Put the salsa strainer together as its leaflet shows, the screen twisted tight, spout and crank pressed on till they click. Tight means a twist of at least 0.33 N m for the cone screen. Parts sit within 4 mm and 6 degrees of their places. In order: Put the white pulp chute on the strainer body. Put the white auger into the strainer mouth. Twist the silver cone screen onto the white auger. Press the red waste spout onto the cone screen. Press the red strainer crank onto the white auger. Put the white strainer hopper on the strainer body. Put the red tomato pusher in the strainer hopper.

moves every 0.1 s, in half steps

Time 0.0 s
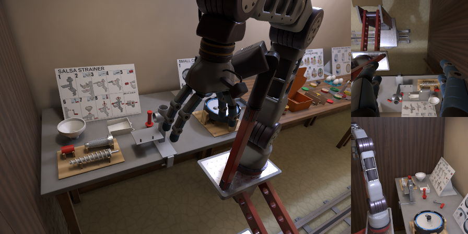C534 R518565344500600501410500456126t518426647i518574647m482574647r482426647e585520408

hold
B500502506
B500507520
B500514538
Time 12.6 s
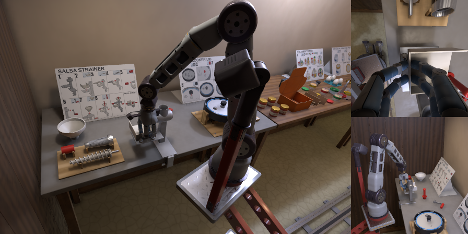C534 R481654437496600508454491589004t518490645i518510646m482510646r482490646e546522414

Rt500487501i500512501m500513501r500487501
Rt500492501i500509501m500509501r500491501
Ri500504501
R500490500t500498500i500503500m500503500r500497500
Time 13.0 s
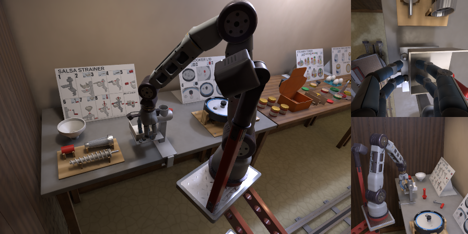C534 R481653437496600508454491589024t518480646i518520647m482520647r482480647e546522414

R500468500t500495500i500506500m500505500r500495500
R491450496t500491500i500509500m500509500r500492500
R474446489t500490500i500510500m500510500r500490500
R450458479499500498500
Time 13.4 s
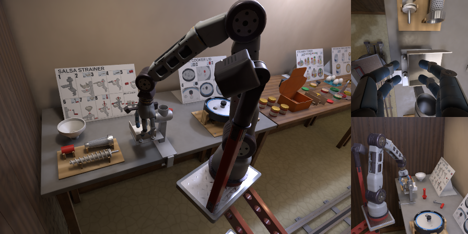C534 R479645436496600508454491589040t518472646i518528647m482528647r482473647e550521413

R427480469496500497500
R410498462i500502500
R403504459497500499500
R405508458496500500500
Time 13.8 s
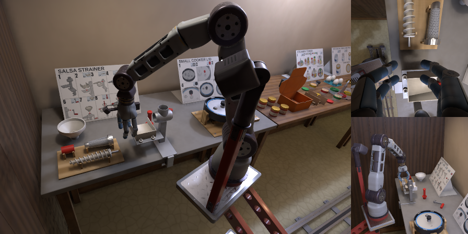C534 R459643427498600506454494589047t518468646i518532647m482532647r482468647e538524412

R405512458496500500500
R407516457496500500500
R409520456495502498500
R410522459
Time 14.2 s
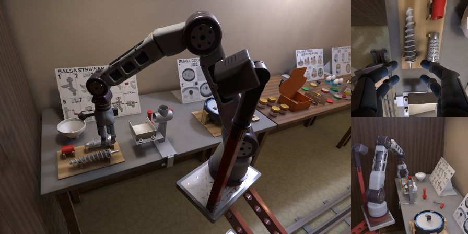C534 R439646418499600503455497589047t518468646i518532647m482532647r482468647e521532411

R416520461496500500500
R428518466496500500500
R441518475
R457518480497500499500
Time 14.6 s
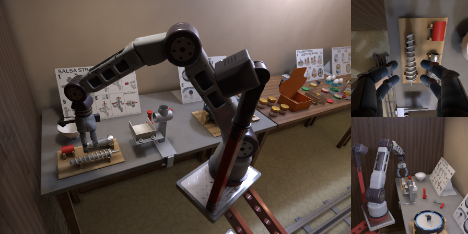C534 R426650412500600501455499589047t518468646i518532647m482532647r482468647e508541408

R473520487
R486520496
R496516497
R500510500
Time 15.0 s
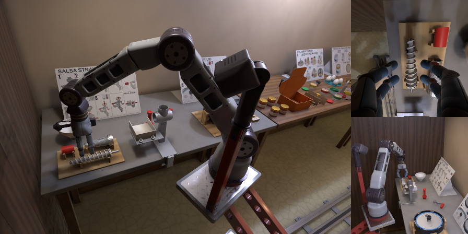C534 R422654410500600500455500589047t518468646i518532647m482532647r482468647e504544408

R500504500
hold
hold
R497524504
R494548506
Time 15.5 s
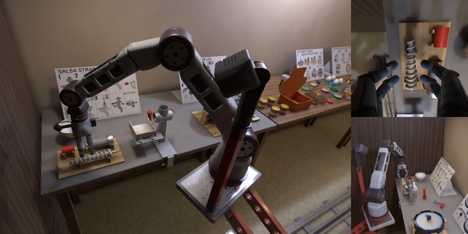C534 R422656410500600500455500589047t518468646i518532647m482532647r482468647e503545408

R494558506
R496550502
R498542501
R500534500
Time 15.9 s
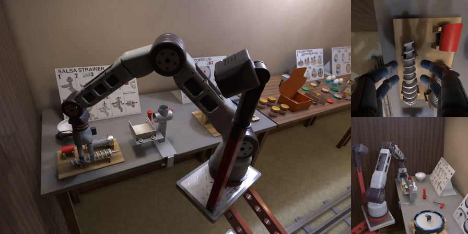C534 R421667411501600500455500589047t518468646i518532647m482532647r482468647e498550408

R500522500
R500514500
R500506500
hold
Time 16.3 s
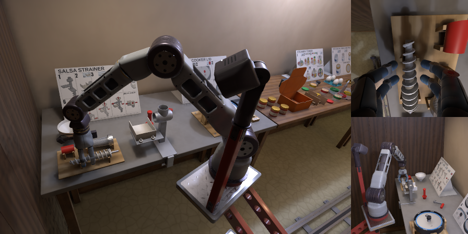C534 R421670411500600500455500589047t518468646i518532647m482532647r482468647e496551408

hold
R500500500t500501500i500498500m500498500r500502500
R500502500t500504500i500495500m500495500r500505500
R500502500500502500500
Rt500504500i500495500m500495500r500505500
Rt500504500i500495500m500495500r500505500
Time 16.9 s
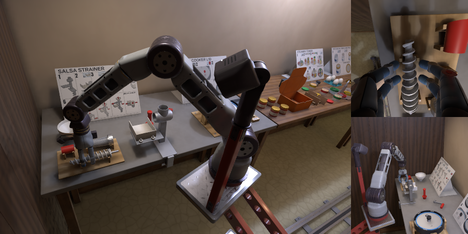C534 R421671411500600500456500590040t518472646i518528647m482528647r482472647e496551408

Rt500504500i500495500m500495500r500505500
Rt500504500i500495500m500495500r500505500
Rt500504500i500499500m500495500r500505500
Rt500504500i500501500m500499500r500500499
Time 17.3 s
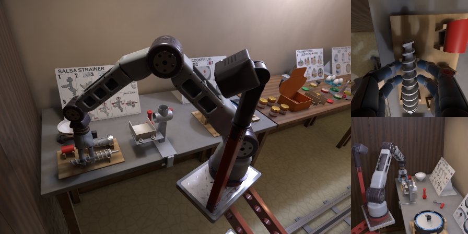C534 R421671411500600500456500590031t518477646i518524647m482523647r482476647e496551408

Rt500505498i500491497m500491497r500509497
Rt500511496i500481493m500481493r500519493
Rt500515494i500473490m500474489r500526490
R500494500t500509497i500486495m500482493r500518494
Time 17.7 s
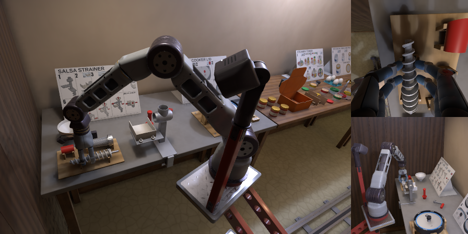C534 R421671411500600500456500590023t518480645i518519645m482522646r482477646e496551408

R500474500i500487496m500483494r500518494
R503448501i500488496
R515428510
R529420521t500509497i500486495m500482493r500520493
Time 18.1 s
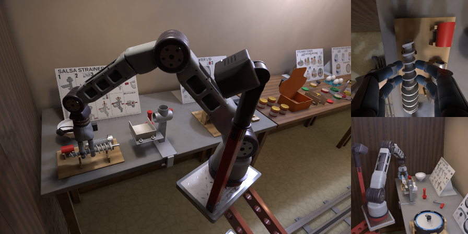C534 R423659412500600500456500590023t518480645i518519645m482522646r482477646e501547409

R548424535t500511496i500484494m500479492r500522492
R565432545500498500500t500513495i500481493m500477491r500525490
R573438552i500480492m500476490r500526490
R576442553t500513495
